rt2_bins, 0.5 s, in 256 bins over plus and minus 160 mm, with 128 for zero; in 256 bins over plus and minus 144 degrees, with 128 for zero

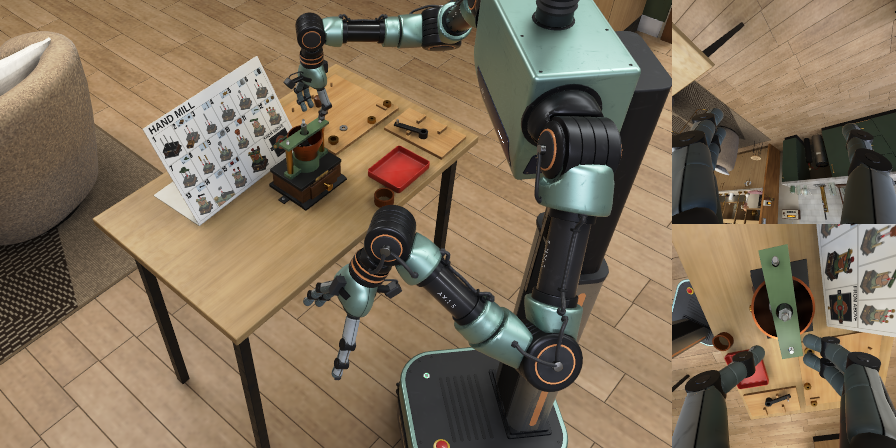R 436 -490 246, 0 -1 -100, 57 -82 1, 42, tips 0 -30 145, 12 29 147, -12 29 147. L 470 333 410, 44 8 -89, -18 98 0, 126, tips 0 75 145, 12 -74 147, -12 -74 147. Base. Camera 498 997 1382, -5 -68 -73, -100 10 -2

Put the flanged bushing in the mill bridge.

0 129 130 129 128 128 128 170 128 128 128 128 128 128 128 128 128 129 130 127 128 128 128 0 128 128 128 128 128 128 128 128 128 110 104 130
